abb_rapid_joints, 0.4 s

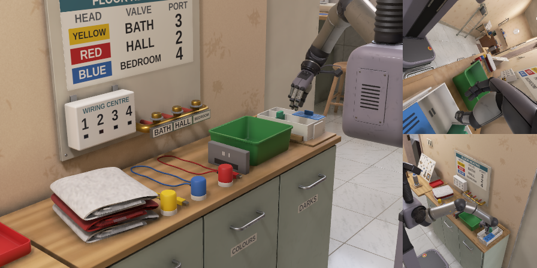R joints 123 31 -24 67 -140 79 23, 475 -371 108, 19 7 -98, -9 99 5, 32, tips 13 16 104, 18 61 105, 5 61 105, -9 34 55. Torso joints 713. Base. Camera -411 1186 619, 61 -73 -32, -77 -64 -1
MoveAbsJ [123.0,31.1,-24.3,67.4,-139.7,78.9,23.4], vmax, fine, tool0;
g_MoveTo 32.3;
Set_thumb [12.5,16.2,104.3];
Set_index [18.2,61.1,105.1];
Set_middle [4.7,61.0,105.1];
Set_ring [-8.5,33.9,55.3];
Set_torso [713.2];
Set_base [0.0,0.0,0.0];

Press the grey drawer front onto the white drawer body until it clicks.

MoveAbsJ [124.6,13.1,-21.4,78.5,-134.5,75.6,40.0], vmax, fine, tool0;
g_MoveTo 32.0;
Set_thumb [12.4,16.8,104.4];
Set_index [19.4,61.5,105.1];
Set_middle [4.8,61.2,105.1];
